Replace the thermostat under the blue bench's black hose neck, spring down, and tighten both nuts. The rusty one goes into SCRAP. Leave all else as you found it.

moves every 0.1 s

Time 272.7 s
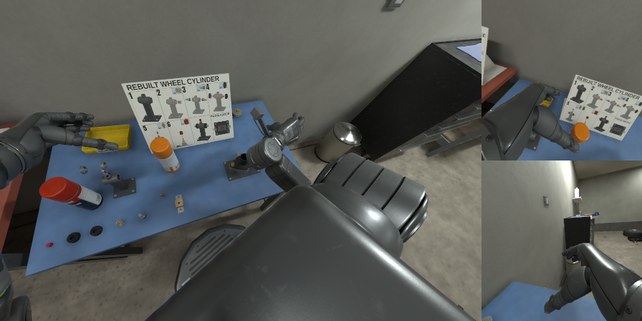C560 R546606351503562578590465525096t515488623i521606624m504606625r487607622l472604602e582620270 L426580308553567552574493433096t515512623i521394624m504394625r487393622l472396602e403605216 E460554

R500499499 L500499499
E510497
E534491
E567481
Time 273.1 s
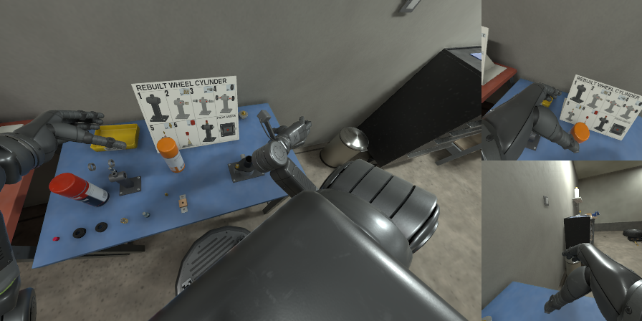C560 R555606347508562578592465518096t515488623i521606624m504606625r487607622l472604602e585620264 L432580313557567548569493428096t515512623i521394624m504394625r487393622l472396602e402605223 E464552

E599472
E621466
E627464
E616467
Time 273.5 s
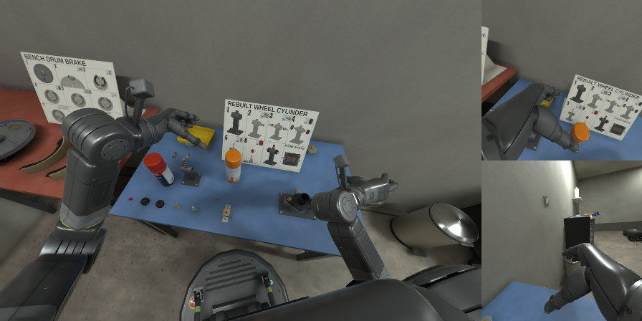C554 R603608305544562565590465473096t515488623i521606624m504606625r487607622l472604602e590621217 L478581332572567516528493404096t515512623i521394624m504394625r487393622l472396602e409607267 E492544

E590475
E555485
hold
hold
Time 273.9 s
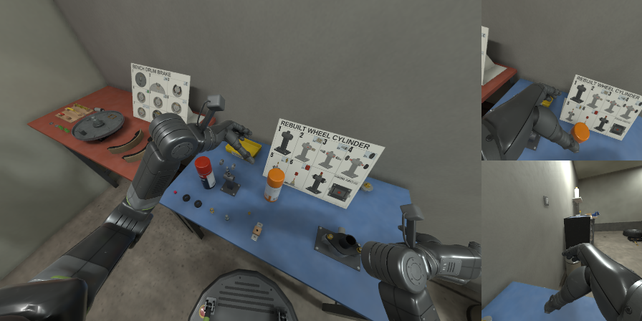C550 R617609277558562552581465452096t515488623i521606624m504606625r487607622l472604602e585623195 L503583333574567498504493400096t515512623i521394624m504394625r487393622l472396602e421608286 E506541

hold
hold
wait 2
B499499499
B493495492
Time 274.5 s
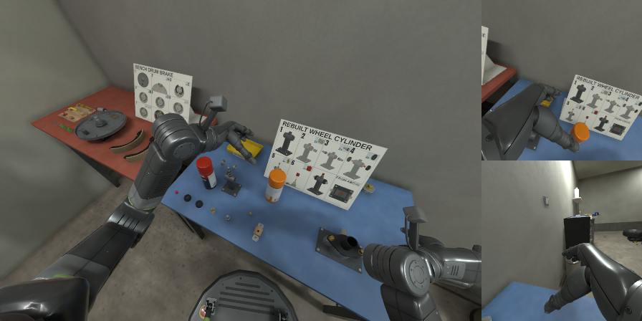C550 R618609275559562552580465452096t515488623i521606624m504606625r487607622l472604602e584623194 L504583333574567497503493400096t515512623i521394624m504394625r487393622l472396602e421608286 E507540

R500499500 B483487481
B472479468
B462472458
B455467450
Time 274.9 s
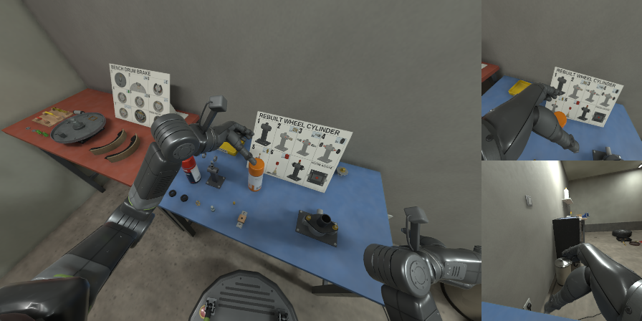C550 R618609275559562552580465451096t515488623i521606624m504606625r487607622l472604602e583623197 L504583332574567497503493400096t515512623i521394624m504394625r487393622l472396602e419608287 E507540

B451465445
B450464443
B451465445
L498500501 B455468450
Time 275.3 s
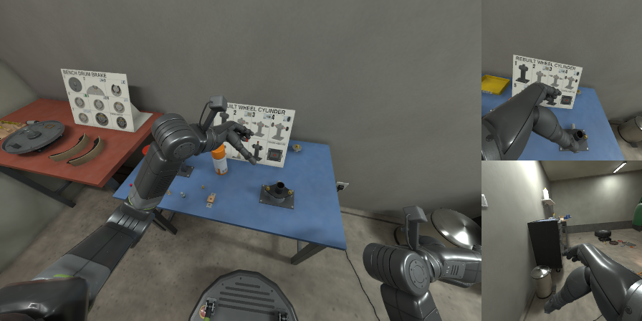C550 R618609276559562552580465452096t515488623i521606624m504606625r487607622l472604602e583623198 L504583333574567497503493400096t515512623i521394624m504394625r487393622l472396602e418608288 E507540

B463473458
B472480468
B483488481
hold
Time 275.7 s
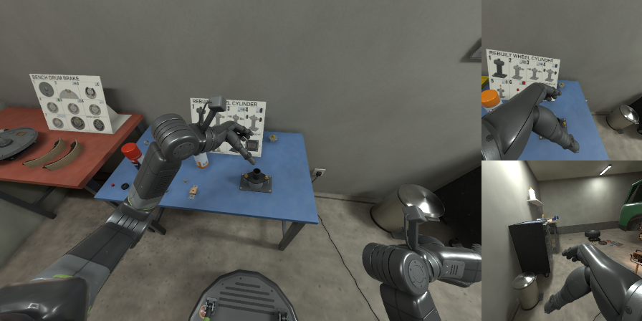C550 R617609276558562552580465452096t515488623i521606624m504606625r487607622l472604602e583623195 L504582334574567498503493400096t515512623i521394624m504394625r487393622l472396602e420608288 E507540

hold
hold
hold
hold
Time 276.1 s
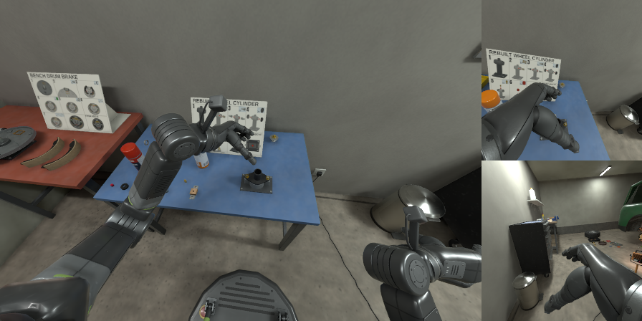C550 R618609275559562552580465452096t515488623i521606624m504606625r487607622l472604602e584623194 L504583333574567497503493400096t515512623i521394624m504394625r487393622l472396602e421608286 E507540

hold
hold
hold
hold
Lm500503500
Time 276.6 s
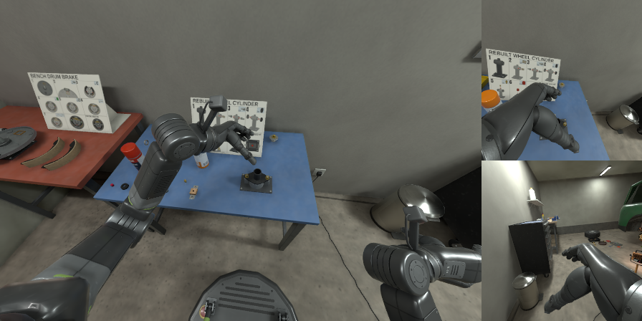C550 R618609276559562552580465452096t515488623i521606624m504606625r487607622l472604602e584623194 L504583333574567497503493400096t515512623i521394624m504394625r487393622l472396602e421608287 E507540

Li498500500m500520498r500513502l500503502
Li496500500m500547483r501546492l502524507
Li495500500m502555459r502560468l506556494
Lm503537455r502547450l507560465
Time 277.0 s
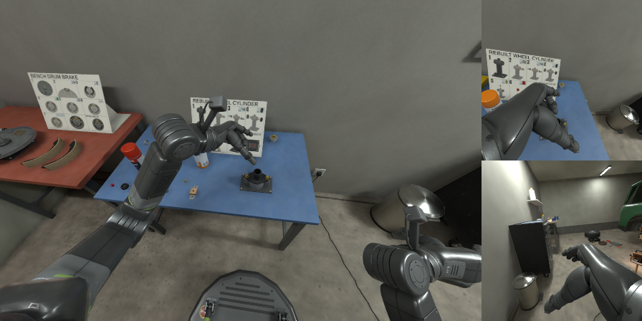C550 R618609276559562552580465452096t515488623i521606624m504606625r487607622l472604602e584623194 L504583333574567497503493400079t515512623i517394624m504443606r488441611l474427609e421608287 E507540

Li498500500m502513469r502519457l504535454
Ll501507468
hold
Lr500499497l501501497
Rm500497500 Lr500500498l501500498
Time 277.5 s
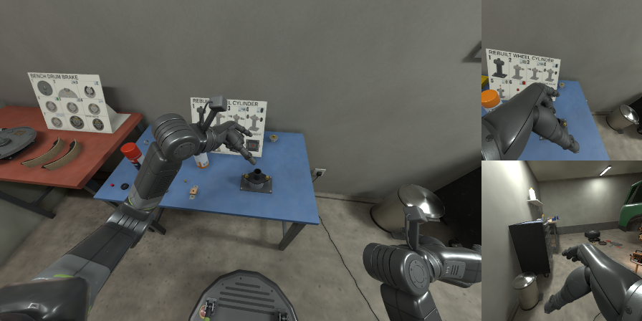C550 R618609276559562552580465452096t515488623i521606624m504606625r487607622l472604602e584623194 L504583333574567497503493400072t515512623i515394624m506456575r490460568l478461562e421608287 E507540

Ri498500500m500480498r500487501l500497502
Ri496500500m500453483r500460494l502476507
Ri495500500m502445459r502440468l506444494 Ll500500499
Rm503463455r503451451l507440465 Ll500500499
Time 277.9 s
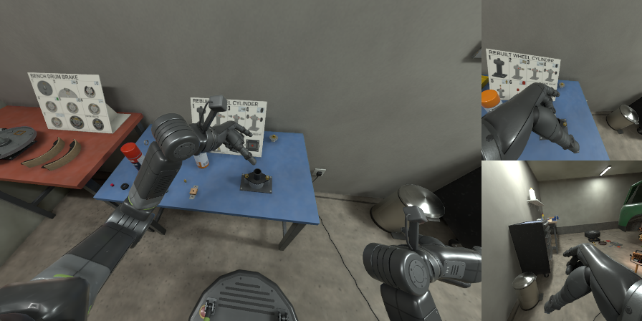C550 R618609276559562552580465452075t515488623i517605624m505549595r488550601l476558604e584623194 L504583333574567497503493400072t515512623i515394624m506456575r490460566l479461560e421608287 E507540

Ri498500500m502487469r502478455l504465454
Rr501496477l501493468
hold
Rr500500498l501499497
Rr500500498l501500498 L499499501501500500500
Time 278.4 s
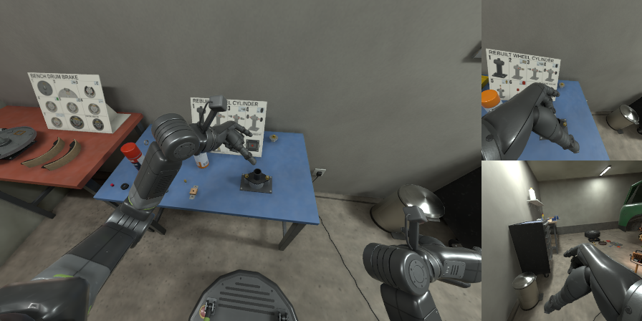C550 R618609276559562552580465452072t515488623i515606624m506544575r490540567l479539562e584623194 L504583333574567497503493400072t515512623i515394624m506456575r490460566l479461560e421608287 E507540

L499500504503500500500
Rl500501498 L498502508506499501500e491498498
L496504513510498502500e484496497
L494505518515498503500e478494496
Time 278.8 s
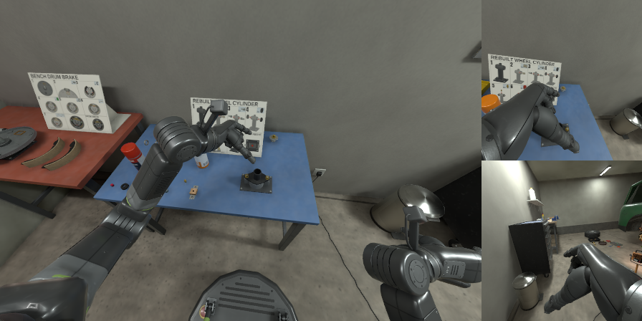C550 R618609276559562552580465452072t515488623i515606624m506544575r490540566l479539560e584623194 L503584337573568504504501400072t515512623i515394624m506456575r490460566l479461560e418607286 E507540

L492507521519499504500e474494494
L490508521522501506500e470492491
L489510519525503508500e466489489
L488512515527505510500e464487487
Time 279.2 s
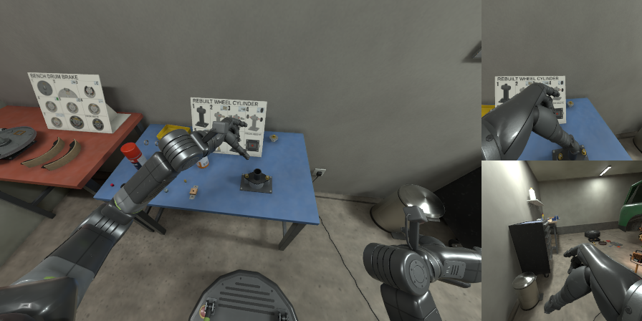C550 R618609276559562552580465452072t515488623i515606624m506544575r490540566l479539560e584623194 L500587344569570521503526403072t515512623i515394624m506456575r490460566l479461560e407604283 E507540

L488516510528508511500e464486486
L488518503527511513500e464484484
L488522496526514514500e466482483
L489524489523515515500e469481483
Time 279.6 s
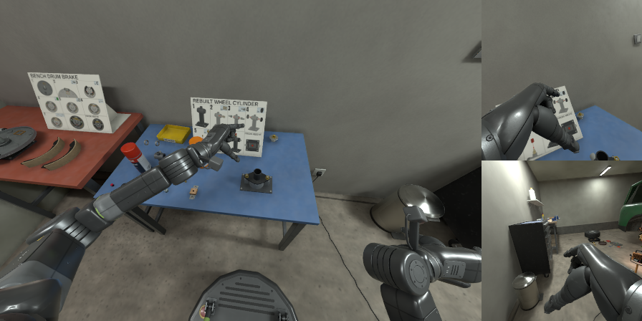C550 R618609276559562552580465452072t515488623i515606624m506544575r490540566l479539560e584623194 L495595348560569541481562423072t515512623i515394624m506456575r490460566l479461560e393597277 E507540

L489527484520516514500e472482484
L489526481516516513500e476483486
L489525481512515512500e480485487
L491521482509513510500e484486490
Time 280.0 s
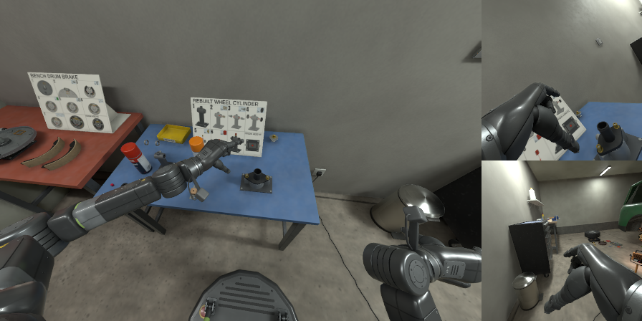C550 R618609276559562552580465452072t515488623i515606624m506544575r490540566l479539560e585623194 L490605341556570545454571447072t515512623i515394624m506456575r490460566l479461560e383591271 E507540

L493516486506510507500e489490493
L495510491504506504500e493494496
L498504496e497497498
Le499498500
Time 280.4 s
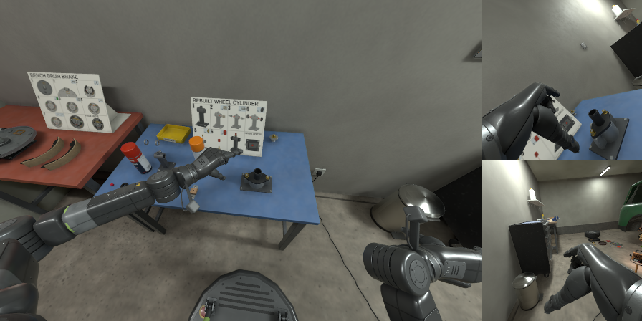C550 R618608275559562552580465452072t515488623i515606624m506544575r490540566l479539560e585623194 L488610337555570544445571456072t515512623i515394624m506456575r490460566l479461560e379588269 E507540

hold
hold
hold
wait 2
R500498502501500499500
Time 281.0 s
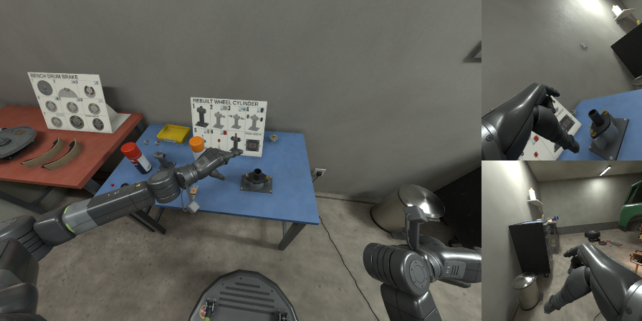C550 R618609276559562552580465452072t515488623i515606624m506544575r490540566l479539560e585623194 L488610337556570544445571456072t515512623i515394624m506456575r490460566l479461560e379588269 E507540

R500494506503499497500
R500488514507497494500
R499481522512495490500e509498509
R496474529516493487500e513497513
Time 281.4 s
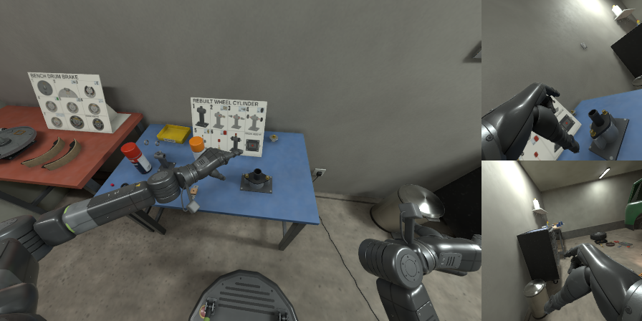C550 R618603282562549561578462451072t515488623i515606624m506544575r490540566l479539560e586623196 L488610337556570544445571456072t515512623i515394624m506456575r490460566l479461560e380588269 E507540

R491467536520489484500e515497516
R484460541523485481500e517496519
R474455545526481478500e520494521
R463451545528476476500e522492523
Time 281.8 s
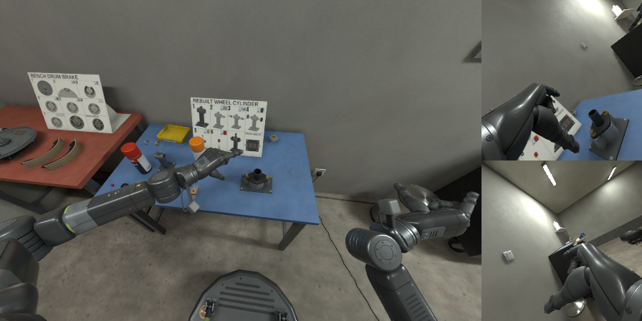C550 R610585300554509584578456454072t515488623i515606624m506544575r490540566l479539560e593621204 L488610337555570544445571456072t515512623i515394624m506456575r490460566l479461560e380588269 E507540

R450450545528470474500e524489525
R435452541527465472500
R421457534524459470500
R411467525520456469500
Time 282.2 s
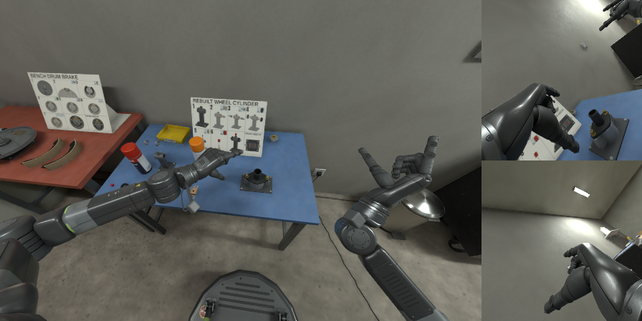C550 R581565316503464593575439475072t515488623i515606624m506544575r490540566l479539560e602617215 L488610337555570544445571456072t515512623i515394624m506456575r490460566l479461560e379588269 E507540

R407479514514455468500e524480524
R407493505508456467500e521481522
R412507497502459465500e520480520
R418520493497462464500e520479520
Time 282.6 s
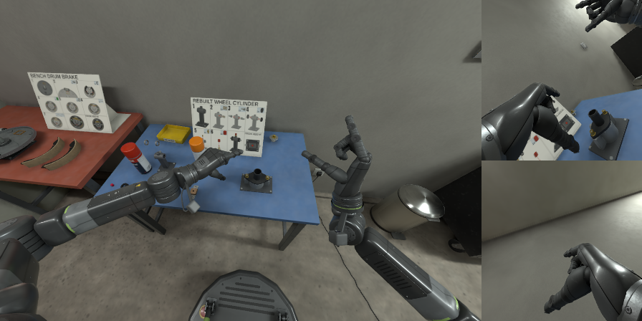C550 R542564317437471572546411505072t515488623i515606624m506544575r490540566l479539560e610610224 L488610337556570544445571456072t515512623i515394624m506456575r490460566l479461560e380588269 E507540

R431531492493469464500e518478519
R445540494489476464500e517478518
R461545498487483465500e515478516
R475549503486490467500e514479514
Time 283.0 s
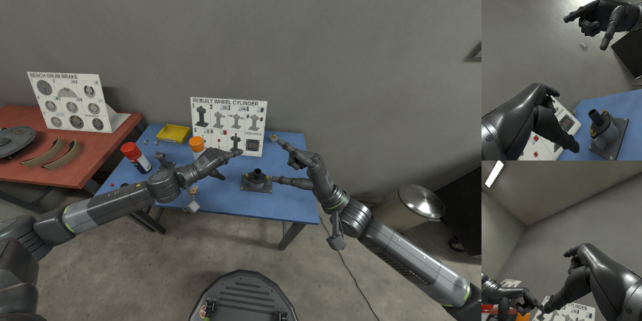C550 R520582315415517549496404527072t515488623i515606624m506544575r490540566l479539560e616602231 L488610337555571544445571456072t515512623i515394624m506456575r490460566l479461560e379588269 E507540

R489549509487497469500e513479513
R502545513488503472500e512480511
R511538517490507475500e510481509 L500499499
R517531519492510478500
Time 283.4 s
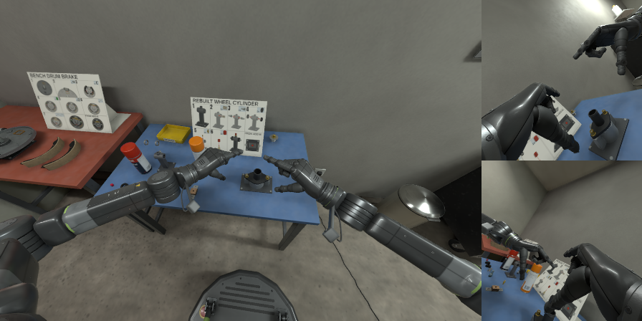C550 R521601321430554547464417542072t515488623i515606624m506544575r490540566l479539560e620595236 L488610337555571544445571456072t515512623i515394624m506456575r490460566l479461560e379588269 E507540

R521524519494511482500
R523518518496512486500e507486505
R521512516497511489500e506488504
R520507514499510491500e505490503
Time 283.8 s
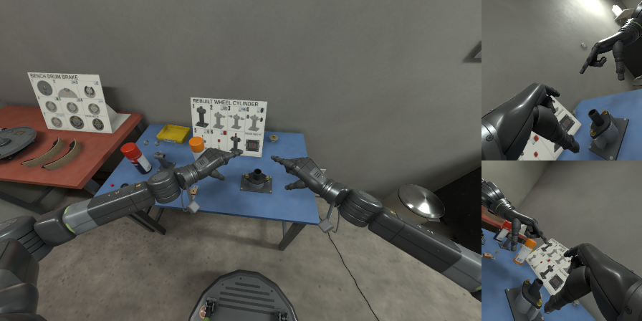C550 R531609329450569553457427553072t515488623i515606624m506544575r490540566l479539560e623590238 L488610337555570544445571456072t515512623i515394624m506456575r490460566l479461560e379588269 E507540

R516504511500508494500e504493502
R510502506500506496500
R506500503
hold
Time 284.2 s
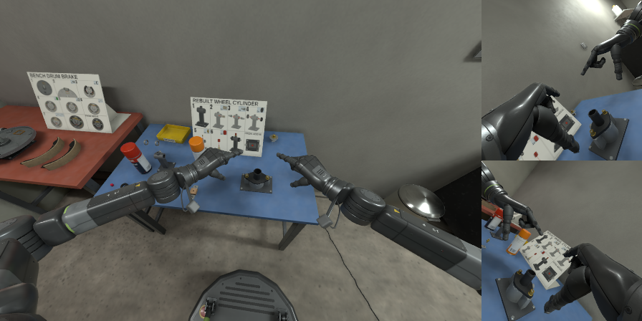C550 R535610331457571556457430556072t515488623i515606624m506544575r490540566l479539560e624587238 L488610337555571544445571456072t515512623i515394624m506456575r490460566l479461560e379587269 E507540

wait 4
R499498499
hold
R499498498
hold
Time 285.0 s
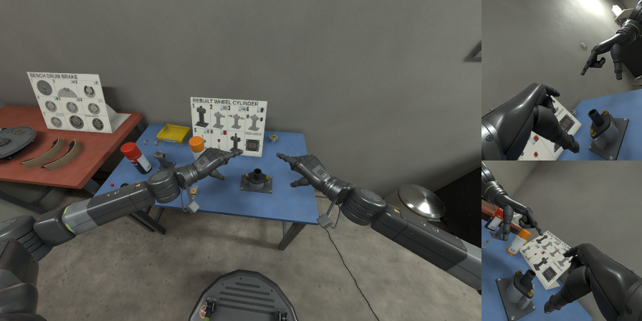C550 R535610331457571556457430556072t515488623i515606624m506544575r490540566l479539560e624587238 L488610337555571544445571456072t515512623i515394624m506456575r490460566l479461560e379587269 E507540

hold
hold
R499500500500500499500t500504501i500496501 L501501500499500501500t500496501i500504501
R498502502498500498500t500510502i500491502 L502503501498500502500t500490502i500509502
R496506504496500497500t500511501i500488501 L504505502497500504500t500489501i500512501
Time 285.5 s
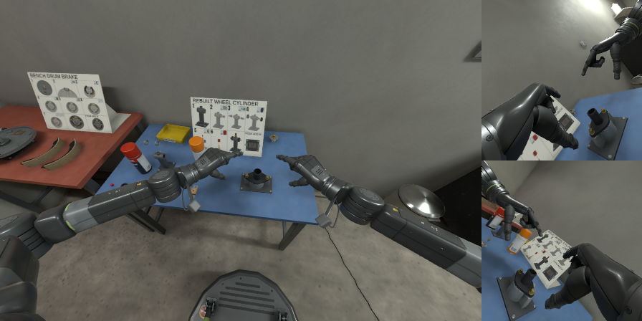C550 R535611331458572555456431557065t515492624i515601625m506544575r490540566l479539560e624586240 L489611337555572543444570455065t515508624i515399625m506456575r490460566l479461560e380587270 E507540

R495508505495501496500t500513500i500487500 L506508503496500506500t500487500i500513500
R494510505494501496500t500510500i500489500 L507510504495500507500t500490500i500511500
R495511505493501495500t500511500i500488500 L507510503495500506500t500489500i500512500
R494511506493500495500t500512500i500488500 L507510503495499506500t500488500i500512500
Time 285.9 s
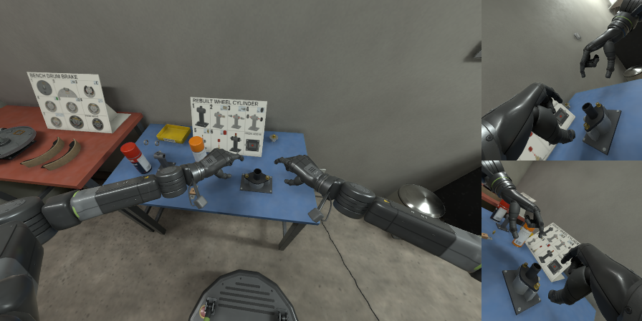C550 R532616334463580548453439564039t515509625i515582626m506544575r490540566l479539560e623583246 L491616339548579538438561450039t515491625i515418626m506456575r490460566l479461560e382582277 E507540

R494511506493500494500t500511500i500488500 L507511504494499507500t500489500i500512500
R494511506493500494500t500510500i500495500 L508511504494500507500t500490500i500505500
R494510505493500495500t500498500i500499500 L507511504495500507500t500502500
R494510505493501495500t501508498i501488498m500500498r500501499l500500499 L507511503495499507500t501492498i501512498m500500498r500500499l500500499
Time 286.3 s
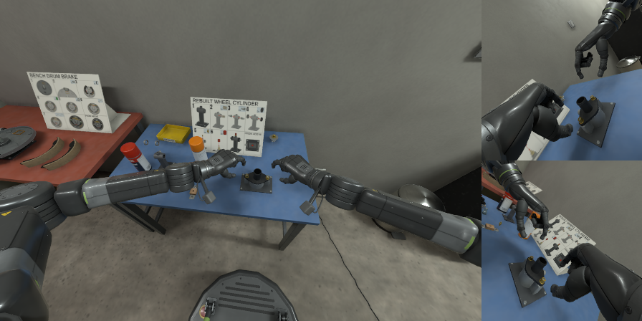C550 R530621336469586540448450569027t515517625i515574625m506544575r490540566l479539560e621579254 L494621340539586532433551445027t515483625i515426625m506456574r490460566l479461560e386578284 E507540

R494511506493501495500t500501500i500498500m500499500r500501500l501500500 L507510503495499507500t500499500i500502500m500500499r500499500
R493511506493500495500t500507499i500494499e491488521 L508510504494500507500t500493499i500506499
R494511506493500495500t499500501i499504501m500500501r500500501 L507511505494500507500t499500501i499496501m500500501
R494511506493501494500 L507511504495499507500
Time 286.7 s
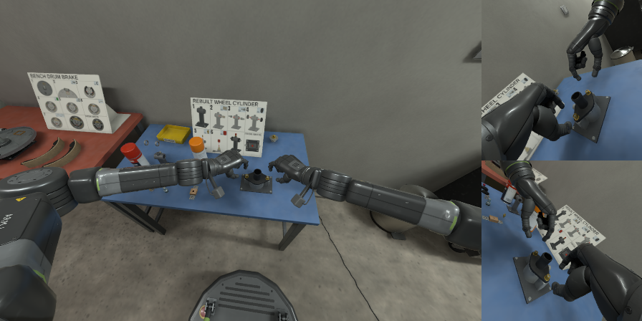C550 R528627339476592531446461574020t515522624i515570625m506543574r490540566l479539560e618575262 L497627342531592525429539441020t515478624i515430625m506456574r490459566l478461559e391574291 E507540

R494512505493501494500 L507511503495499507500
R494512504494500495500 L507511503496500506500r500501500
R495513503496500497500 L506513502496500504500
R496515502497500498500 L505515501498500503500
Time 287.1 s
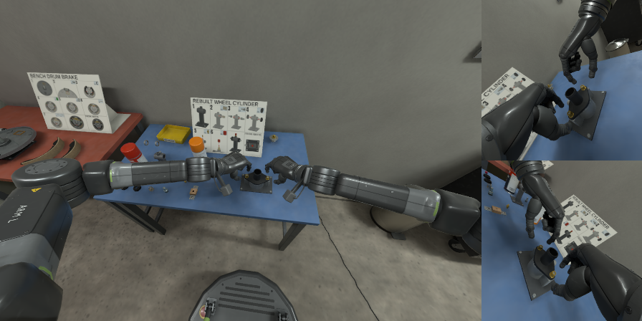C550 R526631340482595525444469577022t515521625i515572626m506543575r490540566l479539560e614573269 L499631343524595520427531439022t515479625i515428626m506456574r490460566l478461559e397573296 E507540

R496515501 L504516500
R497513500 L503513499500500501500
R498509499 L501509499
R499504499
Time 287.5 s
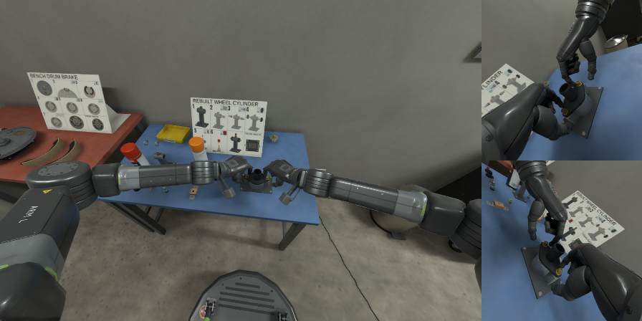C550 R525637340482596523444471577022t515521625i515572626m506543575r490540566l479539560e611576270 L500637343522596519426529439022t515479625i515428626m506456574r490460566l478461559e399576296 E507540

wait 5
L500498499
hold
hold
hold
R500501500 L500501500
R500502500 L499503500
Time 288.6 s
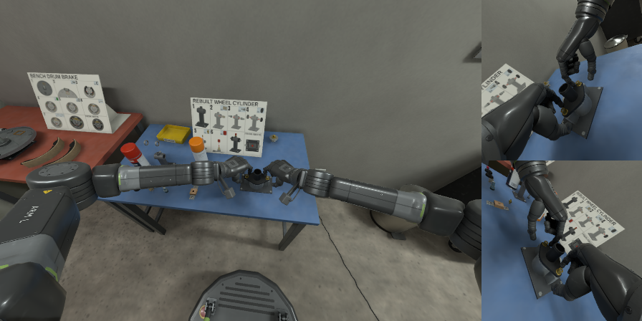C550 R525638340482596523444471577022t515521625i515572626m506543575r490540566l479539560e611577270 L500637343522596519427529439022t515479625i515428626m506456574r490460566l478461559e399576296 E507540

R499501494 L495503499
R500499488 L489500498
R500499486 L488499498
R501499489i500497499 L489499498
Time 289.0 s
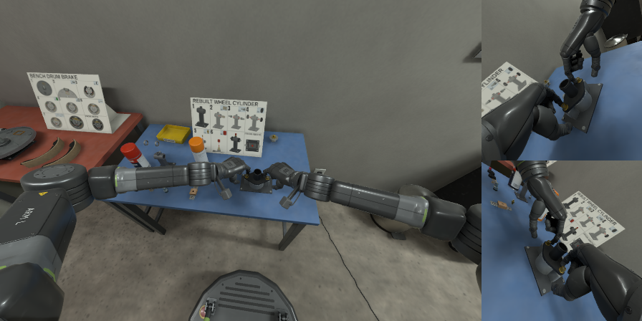C550 R525638337482596524444470577024t515521625i515576626m506543575r490540566l479539560e612578267 L497638343522596519427529439024t515479625i515424626m506456574r490460566l478461559e397576294 E507540

R503499492 L493499495i500504499
R505499494i500495499 L495499493i501505499
R507499496 L498499492i501505499
R509499499 L501499491i501505499
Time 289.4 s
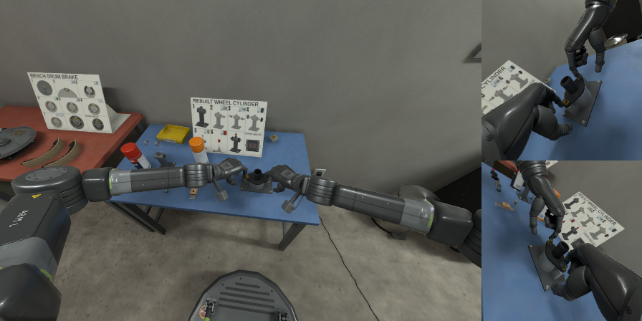C550 R526638335482596523443471577022t515521625i515571625m506543575r490540566l479539560e614578266 L495638342522596519427529439022t515479625i515427625m506456574r490460566l478461559e395576293 E507540

R510499503 L504499490
R510499506500501499500 L507499490
R507499507e500493504 L510500491
R504499507i499503500e499494505 L509499495i500498501
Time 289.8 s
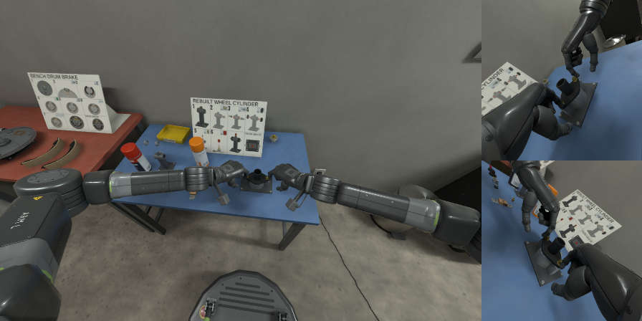C550 R529638336483596524444471577020t515521625i515569625m506543575r490540566l479539560e615576265 L496638339522596519427529439021t515479625i515431624m506456574r490460566l478461559e395578293 E507540

R501499508i499503501e498496505 L508499498i500497501
R499499506i499503501e497499505 L506499502
R495499504i500501500e496500505 L504499504
R492499502 L502498506
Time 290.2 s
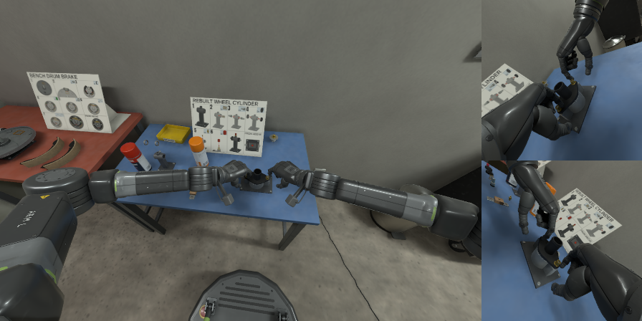C550 R530638339483596523444471578022t515521625i515572625m506544575r490540566l479539560e614575267 L499638339522596519427529439022t515479625i515428625m506456574r490460566l478461559e397578294 E507540

R488498502 L502498511
R485498503 L503499514
R488499502 L501499511i499498500
R494499500 L500499504
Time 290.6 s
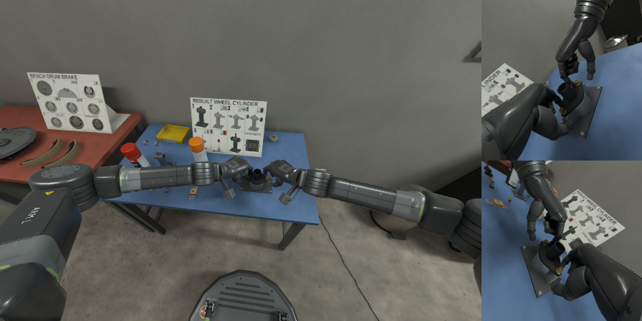C550 R525638341483596523444471577022t515521625i515572625m506544575r490540566l479539560e611577270 L500638344522596519426529439022t515479625i515428625m506456574r490460566l478461559e400577296 E507540

hold
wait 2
Li500501500
L500499499
hold
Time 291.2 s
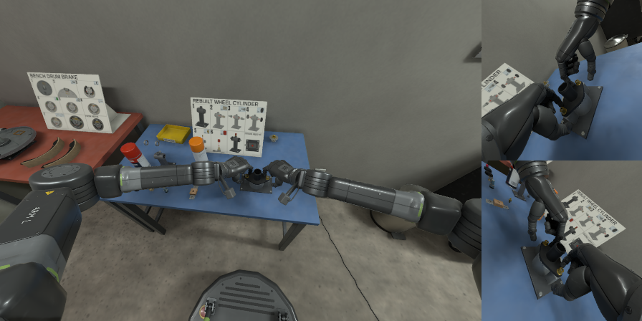C550 R525638341483596523444471577022t515521625i515572625m506544575r490540566l479539560e611577270 L500638344522596519427529439022t515479625i515428625m506456574r490460566l478461559e400577296 E507540

hold
R501499494 L495499498
R502499489 L489499496
R502499487 L488499496
R502499489 L490499496
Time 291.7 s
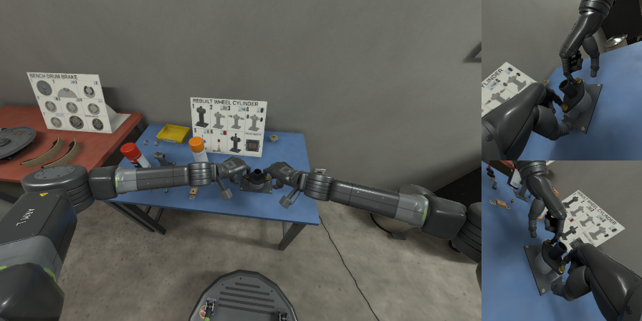C550 R525638338483596524444471577025t515521625i514578626m506544575r490540566l479539560e612577268 L497638343522596519427529439024t515479625i515423626m506456574r490460566l478461559e397577294 E507540

R503499491i501493500 L492499495
R505499493i501491500 L494499493i501507499e495496498
R508499494i501489499 L497499491i501508499
R510499497i500489499 L500499490i502509499
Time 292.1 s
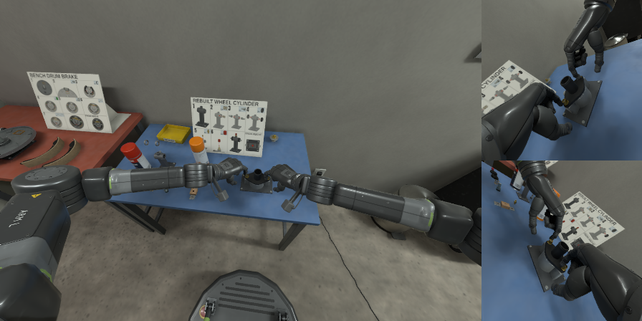C550 R526638335483596523443471577023t515521625i516574626m506544575r490540566l479539560e614577266 L495638342522596519427529438023t515479625i514426625m506456574r490460566l478461559e395575293 E507540

R510500501i499492498 L504499491
R508499504i499498499 L506499493i501503500
R505499505i499503500 L506499495i500498500
R502498506i499505501 L506498497i499497501
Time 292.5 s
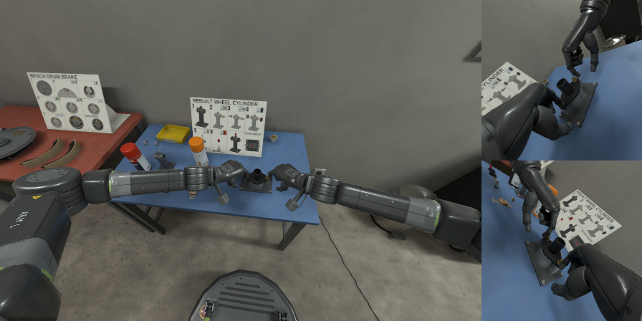C550 R529638336483596523444471577020t515521625i515568624m506544575r490540566l479539560e615576265 L496638339522596519427529439020t515479625i516431625m506456574r490460566l478461559e395577293 E507540

R499498506 L507498500i499497501
R497499506i500504501 L507498503i499496501
R495499505i500505501 L506499505i499494501
R492499503i500506501 L503499507i499493500
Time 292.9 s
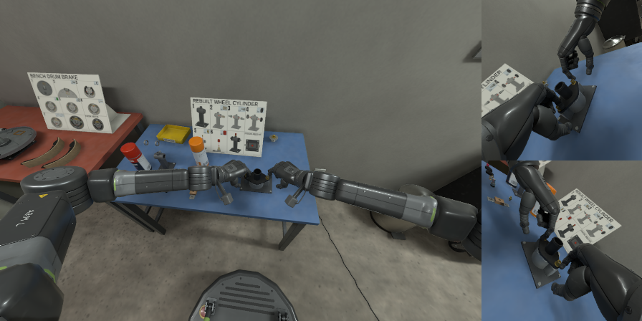C550 R529638339483596524444471578020t515521625i515569625m506544575r490540566l479539560e614576267 L499638339522596519426529439020t515479625i516432625m506456574r490460566l478461559e397577294 E507540

R490499501 L499499509i499492500
R489499498i500506500 L496499509i499494500
R489499494 L494499507
R492499492 L492498504
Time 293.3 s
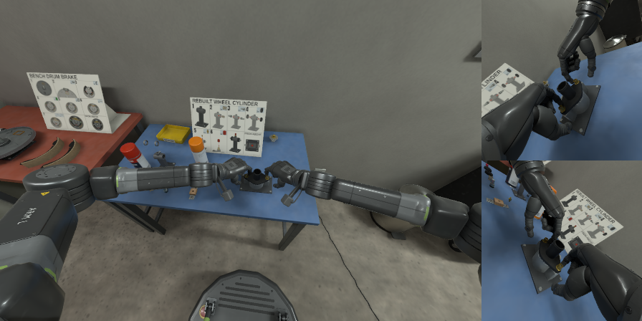C550 R527638339483596524444471578024t515521625i514576626m506544575r490540566l479539560e612577268 L499638342522596519426529439024t515479625i515424625m506456574r490460566l478461559e398576295 E507540

R496499491i501498500 L492498501i499502500
R499498491i501496500 L493498498
R503499492i501494500 L494499496i500505500
R506499493i501493500 L494499494i501507500
